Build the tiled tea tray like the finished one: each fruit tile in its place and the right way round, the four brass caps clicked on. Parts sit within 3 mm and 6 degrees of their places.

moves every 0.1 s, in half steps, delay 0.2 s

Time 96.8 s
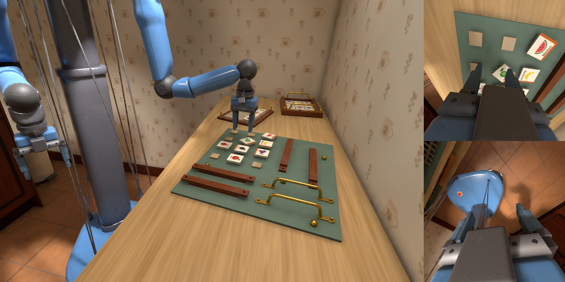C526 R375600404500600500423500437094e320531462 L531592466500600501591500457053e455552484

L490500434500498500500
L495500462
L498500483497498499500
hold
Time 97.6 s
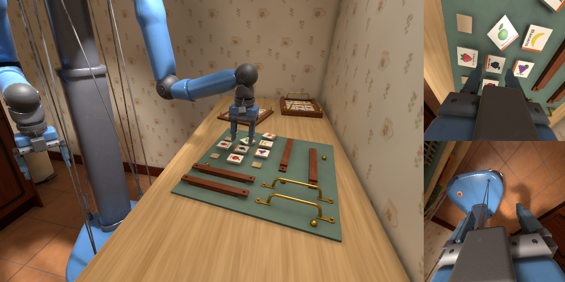C526 R375600404500600500423500437094e320531462 L528592444500600500592500461053e458552480

L500534500
L500532500
L500524500
L500514500
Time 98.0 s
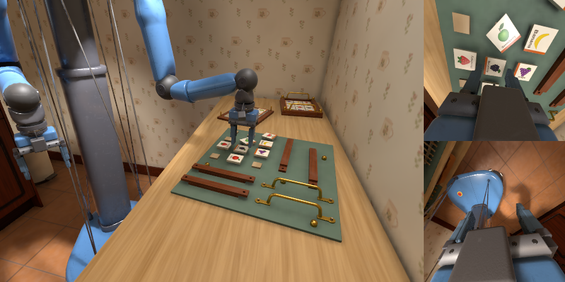C526 R375600404500600500423500437094e320531462 L528597444500600500592500461053e458552480

hold
L500500500
L500500500500500500491
hold
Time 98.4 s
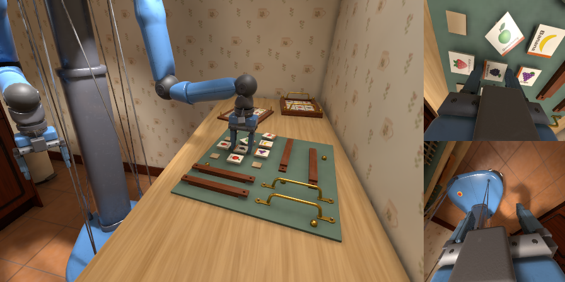C526 R375600404500600500423500437094e320531462 L528601444500600500592500461053e457552480

hold
hold
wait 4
L500488504
L502474514
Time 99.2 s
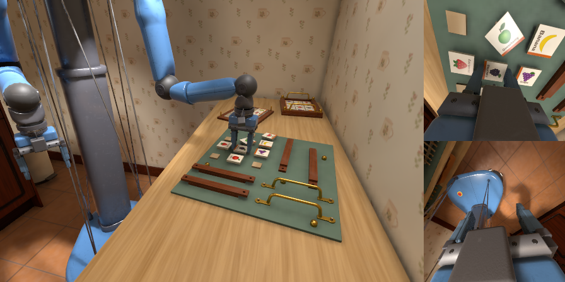C526 R375600404500600500423500437094e320531462 L528601444500600500592500461047e457552480

L504462540500502500500
L506456568
L509468593500504500500
L511484610501506502500
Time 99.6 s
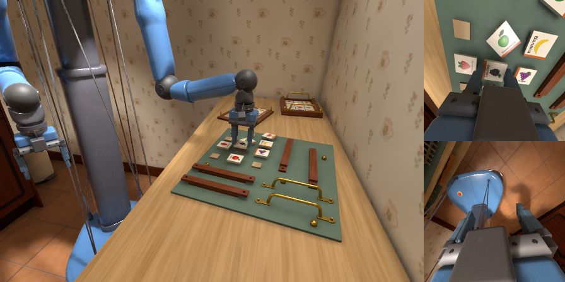C526 R375600404500600500423500437094e320531462 L528596448500600500592500461047e457552481

L511494619501506502500
L512498621502506499500
L512502623502506499500
L512502621502506499500
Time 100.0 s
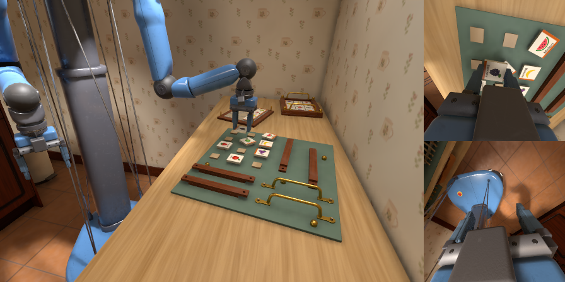C526 R375600404500600500423500437094e320531462 L530591471500600499590500457047e455553485

L512500623502506499500
L514500622502506499500
L514500622503506501500
L512500623503506501500
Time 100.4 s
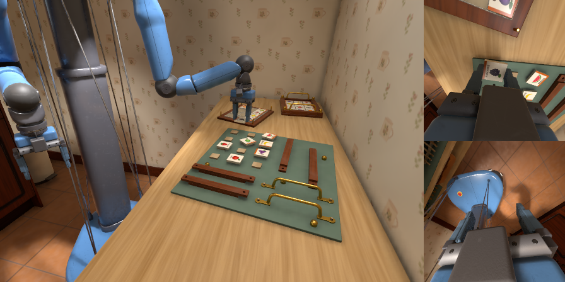C526 R375600404500600500423500437094e320531462 L533591498500600499588499453047e456552488

L513500625500506500500
L513500625500506500500
L514502622502506499500
L513506620502506499500
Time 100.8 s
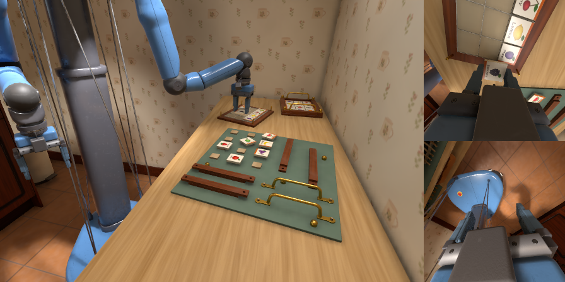C526 R375600404500600500423500437094e320531462 L536592524500600499586499449047e464551495

L512516608502506499500
L510526591503504501500
L507526561503502501500
L505518533502502499500
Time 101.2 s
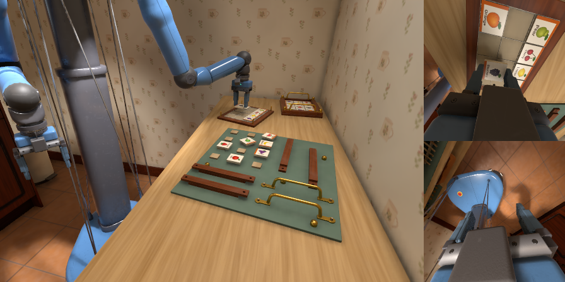C526 R375600404500600500423500437094e320531462 L538593550500600499584499445047e473547506

L502508514
hold
hold
hold
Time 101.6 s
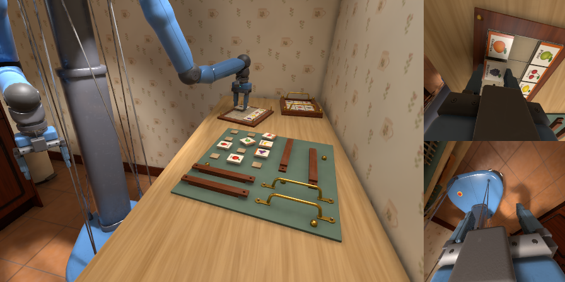C526 R375600404500600500423500437094e320531462 L539598559500600499583499444047e476544511

L500512500
L500520500
L499518498
L502510499500500500506
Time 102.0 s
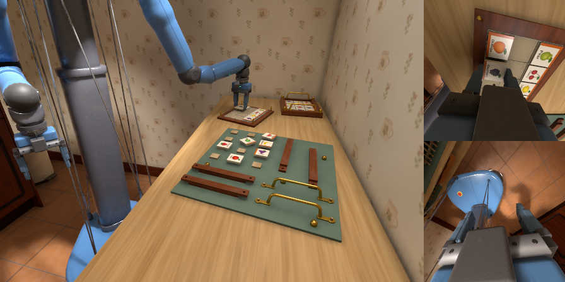C526 R375600404500600500423500437094e320531462 L539599559500600500583500444047e476544511

hold
L500500500
hold
hold
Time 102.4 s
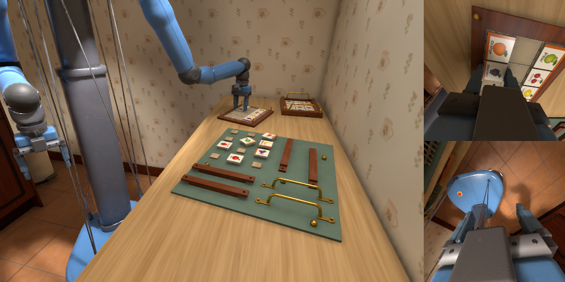C526 R375600404500600500423500437094e320531462 L539601559500600500583500444048e476544511

hold
L500488496
L498476487500502500500
L498464463500504500500
L497460439500508500500
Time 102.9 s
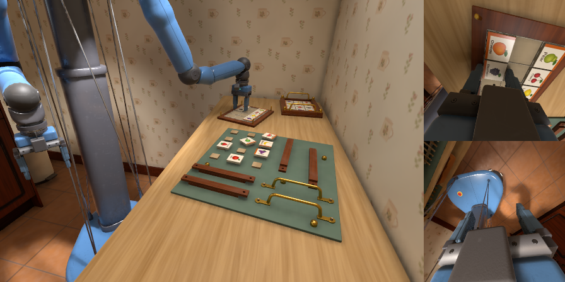C526 R375600404500600500423500437094e320531462 L539601558500600500583500444053e475544510

L498470412500512500500
L498484394500514500503
L495494385500514500500
L495498383498514501505
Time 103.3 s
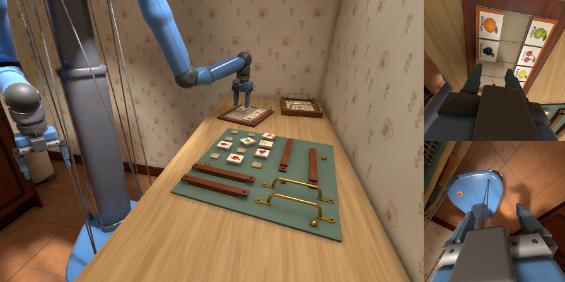C526 R375600404500600500423500437094e320531462 L539593546501600500579500439053e472547504

L495500385498516501500
L497502384500516500507
L496502382500514500500
L496500382498514501500
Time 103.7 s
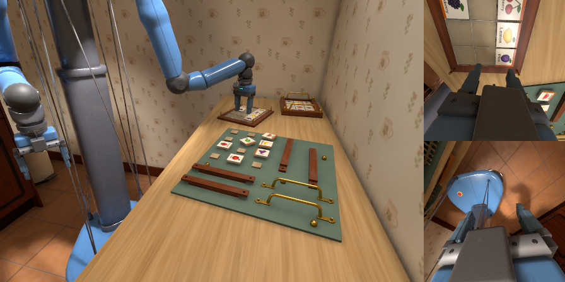C526 R375600404500600500423500437094e320531462 L538592520500600500572500431058e464551494

L495500385498516501500
L497500384498516501500
L496502382498514501500
L497500384497514499500
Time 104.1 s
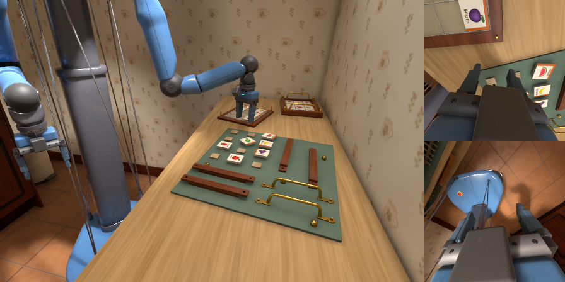C526 R375600404500600500423500437094e320531462 L537592495500600501563500423060e459552488

L498500394499514498500
L499500410500512500500
L498500436498508501500
L500500462498504501500
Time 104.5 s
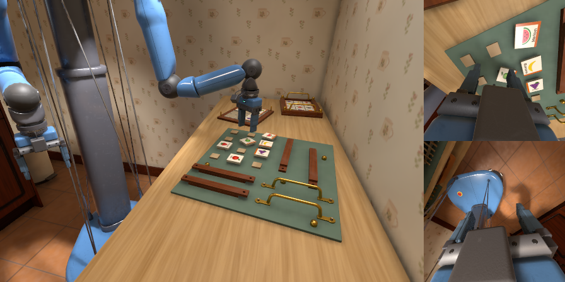C526 R375600404500600500423500437094e320531462 L536592470500600501555500416060e459552484

L501500484
hold
hold
L502512499
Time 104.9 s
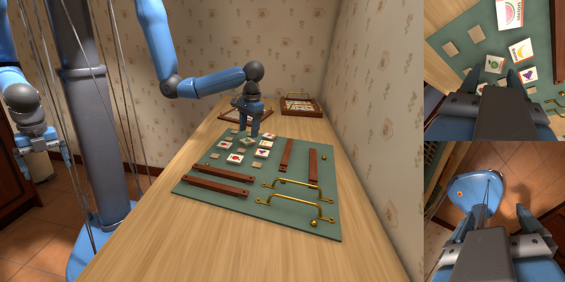C526 R375600404500600500423500437094e320531462 L536592460500600501551501414060e461552482

L501526497
L499532498500502500500
L500532500
L500524500
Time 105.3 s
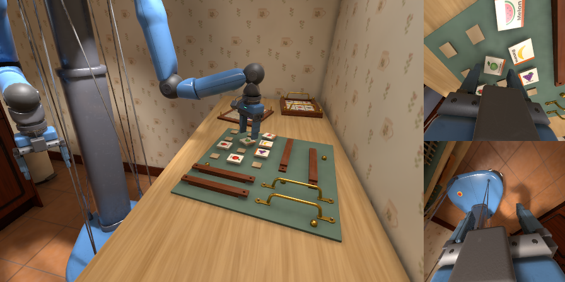C526 R375600404500600500423500437094e320531462 L536595460500600500551500414060e461552482

L498514501
L500506500
hold
hold
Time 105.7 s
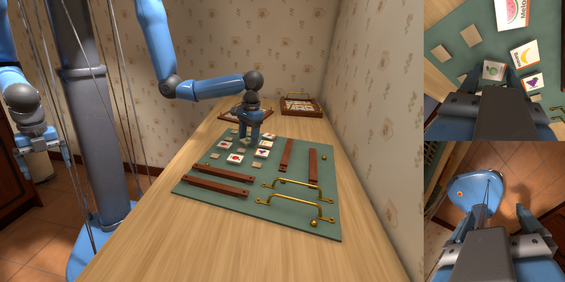C526 R375600404500600500423500437094e320531462 L536601460500600500551500414060e460552482

L500500500500500500484
hold
hold
hold
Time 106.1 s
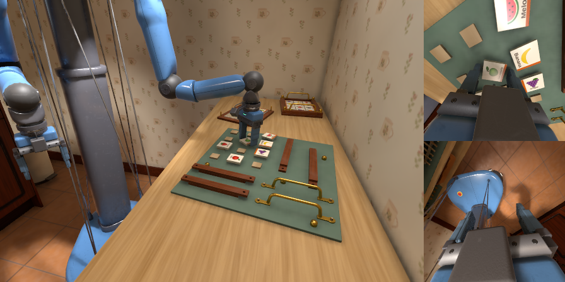C526 R375600404500600500423500437094e320531462 L536601460500600500551500414059e460552482

hold
hold
L500488504500502500500
L499474512500508500500
L499462529500526500500
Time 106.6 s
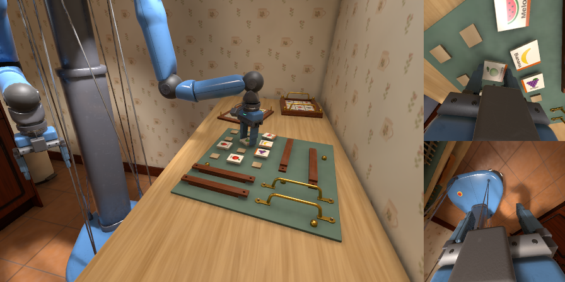C526 R375600404500600500423500437094e320531462 L536601460500600500550500414047e460552482

L496456551500546500500
L496468571500562500500
L497484586500574500500
L498494592500580500500
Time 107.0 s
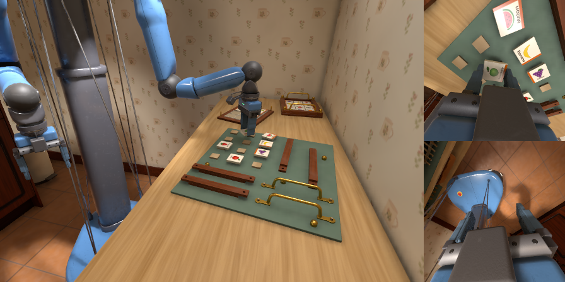C526 R375600404500600500423500437094e320531462 L535593468500600500527500404047e459552483

L496498593501582502500
L496500593503584501500
L496500593502584499500
L497500595502584499500
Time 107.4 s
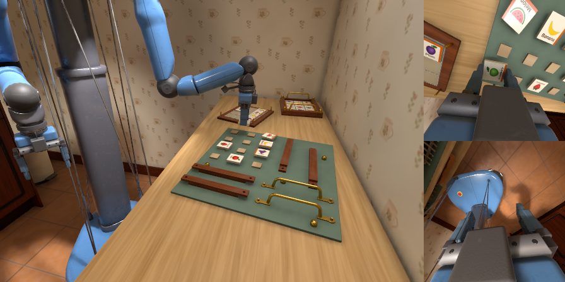C526 R375600404500600500423500437094e320531462 L535591488500600499468499405047e457552487

L497500595502584499500
L497500595502584499500
L497500595500584500500
L497500595500582500500
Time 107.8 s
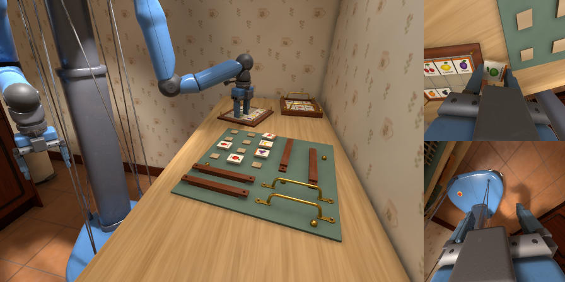C526 R375600404500600500423500437094e320531462 L534591509500600500418500443047e458552490

L497500595502582499500
L497502595502584499500
L497508590502582499500
L497518581502574499500
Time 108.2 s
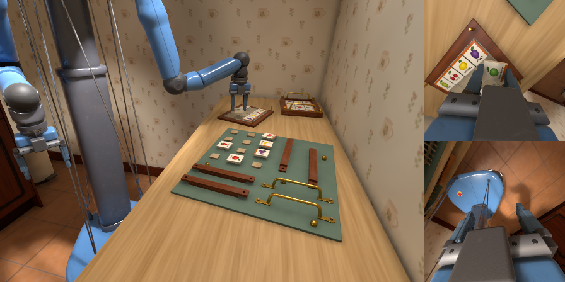C526 R375600404500600500423500437094e320531462 L533592530500600499400500502047e462551495

L497526568503562501500
L498524546503542501500
L501518524502522499500
L500508509
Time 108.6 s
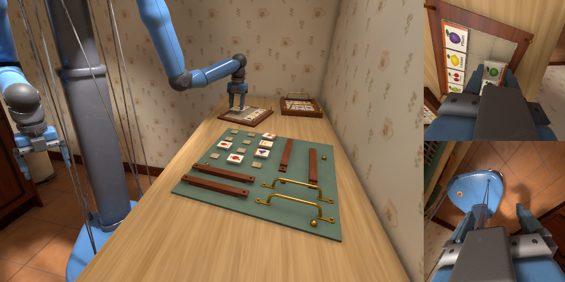C526 R375600404500600500423500437094e320531462 L532596546500600499414500551047e467549502

hold
L500498500500500500500
hold
L500502500
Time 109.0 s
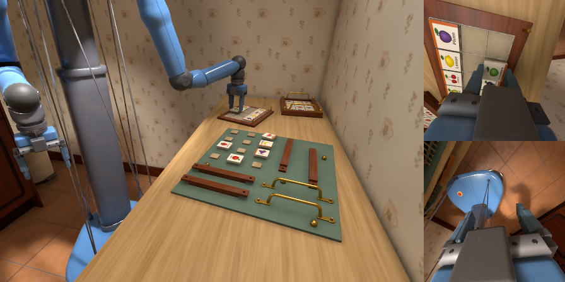C526 R375600404500600500423500437094e320531462 L532598548500600500417500556047e467549503

L500510500
L501518497
L501516497
L500510500500500500506
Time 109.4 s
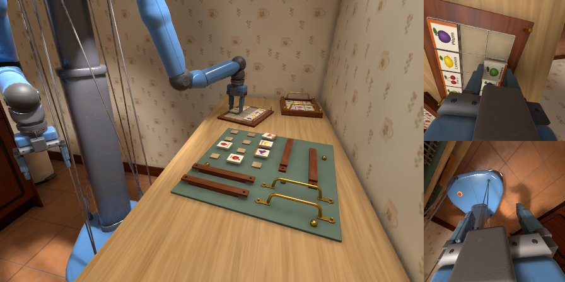C526 R375600404500600500423500437094e320531462 L532599548500600500417500556047e467549503

hold
hold
L500500500
hold
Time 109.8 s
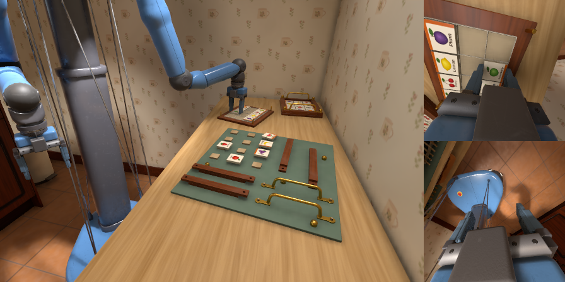C526 R375600404500600500423500437094e320531462 L532601548500600500417500556050e467549503

hold
hold
L501490497
L504478489
L512466470500502500500
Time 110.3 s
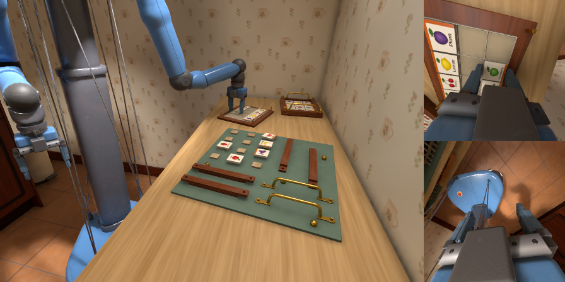C526 R375600404500600500423500437094e320531462 L532601548500600500417500556053e467549503

L519458447
L527468423500502500500
L533482407500502500503
L536494399500504500500
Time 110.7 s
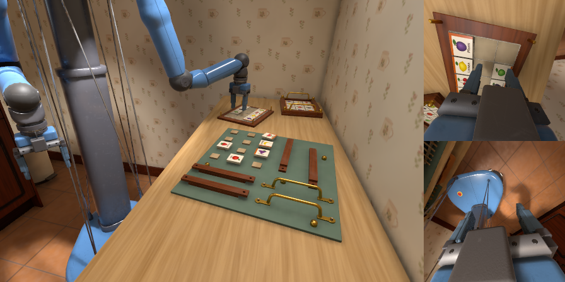C526 R375600404500600500423500437094e320531462 L535594540500600500418500557053e467549501

L539498397500504500505
L539500397
L538500395498504501503
L538500395
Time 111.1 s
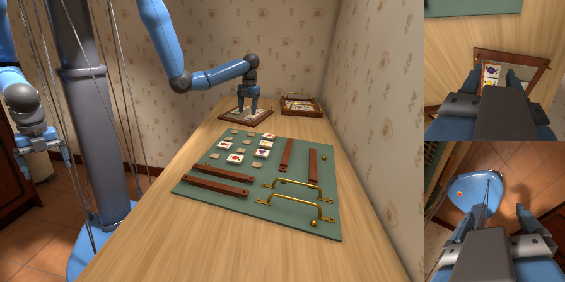C526 R375600404500600500423500437094e320531462 L543592517500600501419499559058e468550495

L538500395499502498500
L539500397499504498500
L537498398
L533498407498502501500
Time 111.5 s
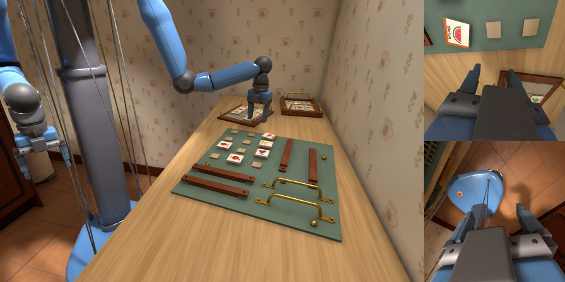C526 R375600404500600500423500437094e320531462 L552593494500600501420500560060e473549489

L529500422
L521500446499502498500
L511498468
L505498487
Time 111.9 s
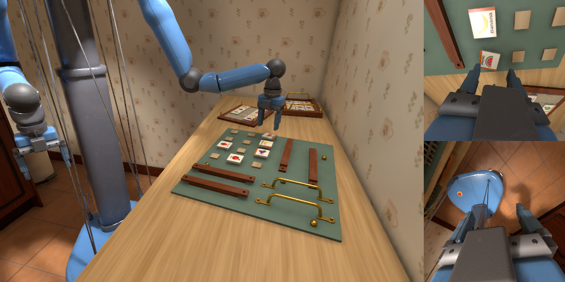C526 R375600404500600500423500437094e320531462 L559593475500600500421499562060e480546484

hold
hold
hold
hold
L501512502500502500500
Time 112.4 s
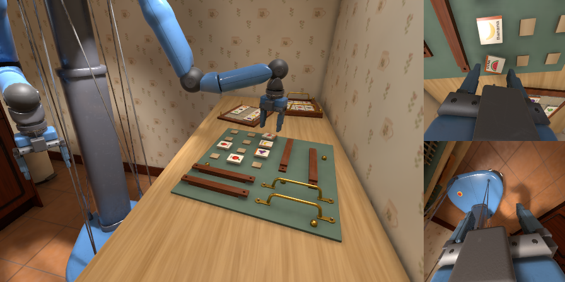C526 R375600404500600500423500437094e320531462 L560592472500600500422500562060e481545482

L502526504
L502532504500502500500
L501532502
L500524500
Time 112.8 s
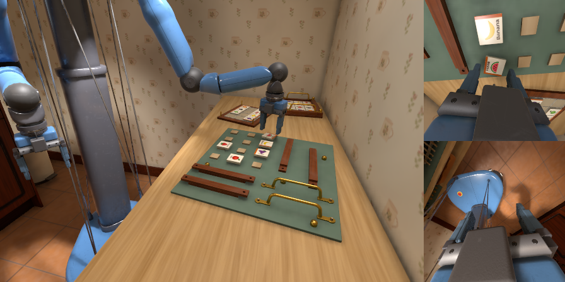C526 R375600404500600500423500437094e320531462 L560596473500600500422500563060e481545482

L500514500
L500506500
hold
hold
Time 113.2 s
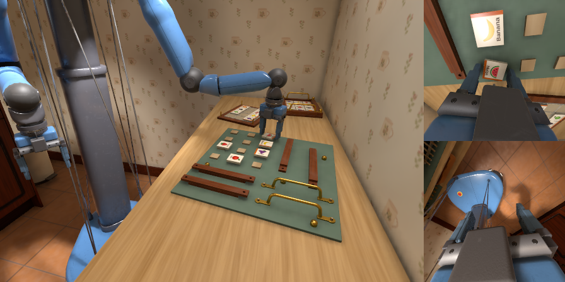C526 R375600404500600500423500437094e320531462 L560601473500600500423500563060e481546482

L500500500500500500484
hold
hold
hold
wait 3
